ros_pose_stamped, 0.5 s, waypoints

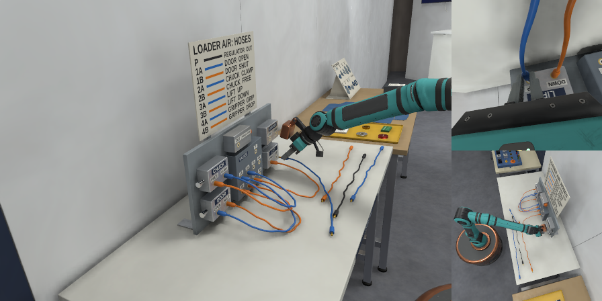R 850 -15 69, 69 16 -71, -22 98 0, 13. Camera 63 1135 650, 66 -66 -36, -73 -68 -8
pose: {position: {x: 0.8496, y: -0.0155, z: 0.0694}, orientation: {x: -0.102, y: 0.918, z: 0.044, w: 0.380}}
gripper: {position: 0.0132}

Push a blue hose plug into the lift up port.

pose: {position: {x: 0.8626, y: -0.0113, z: 0.0701}, orientation: {x: -0.102, y: 0.918, z: 0.044, w: 0.380}}
gripper: {position: 0.0004}
